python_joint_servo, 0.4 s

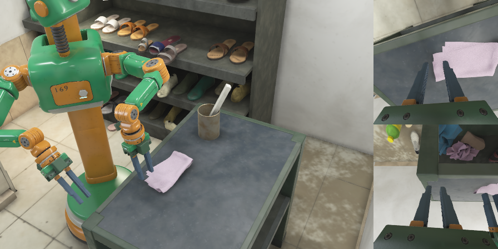R joints 66 30 -67 95 55 -57 23, 503 -1 56, 54 49 -68, -64 77 5, 18. L joints 106 34 -110 79 96 -82 77, 446 196 47, 9 11 -99, -55 83 4, 31. Torso joints 547. Camera 1278 155 877, -77 17 -62, 25 97 -4
right.servo_j([1.149, 0.517, -1.161, 1.659, 0.961, -0.998, 0.409])
right.gripper.move(0.018)
left.servo_j([1.842, 0.596, -1.917, 1.384, 1.676, -1.435, 1.335])
left.gripper.move(0.031)
torso.move(0.547)

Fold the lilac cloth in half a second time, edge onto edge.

left.servo_j([1.836, 0.597, -1.919, 1.387, 1.673, -1.430, 1.342])
